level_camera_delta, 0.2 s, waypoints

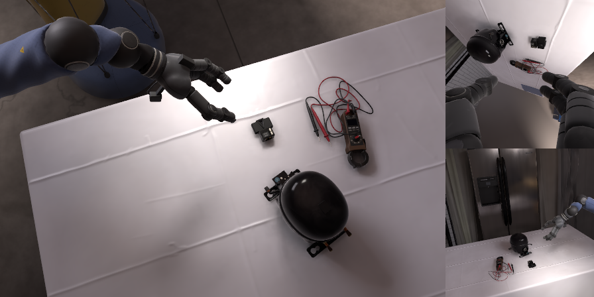R 3 796 386, 75 65 -9, -16 32 93, 87, tips 0 -56 177, 15 54 178, -15 54 178. Camera 1827, 0 95 31, 100 0 0

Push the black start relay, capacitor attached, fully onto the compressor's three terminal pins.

R529548515520534507501t500500500i500500500m500500500
